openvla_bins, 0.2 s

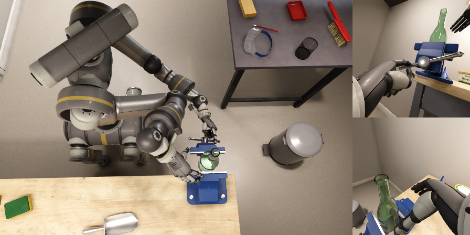R 58 154 813, 49 7 87, 42 86 -31, 81, tips 13 -11 103, 18 88 105, 4 90 105, -11 90 102, -23 88 86. L 136 108 1137, -29 96 -4, -76 -20 62, 0, tips 28 -66 79, 31 -102 96, 4 -33 53, -8 -31 49, -19 -31 46. Camera 1973, 0 -34 -94

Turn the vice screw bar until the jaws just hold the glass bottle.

128 128 128 128 128 128 255 128 128 128 128 128 128 128 128 128 128 128 128 128 128 128 110 134 140 128 128 128 0 128 128 128 126 126 127 128 128 128 128 128 128 128 128 128
